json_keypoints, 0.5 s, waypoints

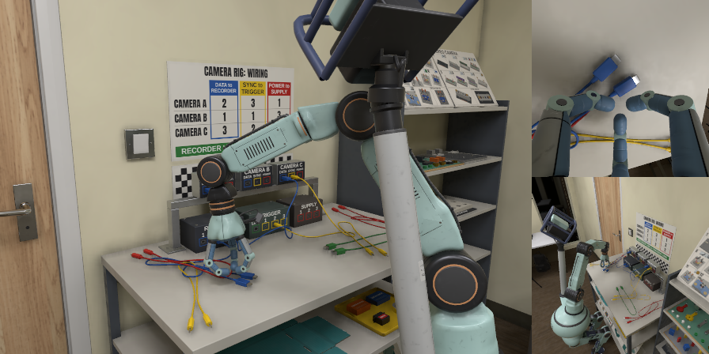R 354 277 880, -17 -6 -98, -75 65 9, 18, tips 0 -17 132, 15 9 133, -15 8 133. Base. Camera -403 773 1296, 77 -61 -20, -62 -79 0
{"arm": {"points": [374.1, 285.2, 998.3, 368.3, 265.0, 878.6, 339.6, 289.9, 881.9], "thumb": [0.0, -16.7, 132.2], "index": [14.6, 8.6, 132.5], "middle": [-15.3, 8.5, 132.7]}, "base": [0.0, 0.0, 0.000]}

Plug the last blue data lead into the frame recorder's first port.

{"arm": {"points": [419.1, 284.5, 984.6, 370.5, 249.0, 879.0, 343.9, 275.3, 889.5], "thumb": [0.0, -17.0, 133.0], "index": [14.4, 8.7, 132.7], "middle": [-15.9, 8.5, 132.0]}, "base": [-0.3, -0.2, 0.000]}
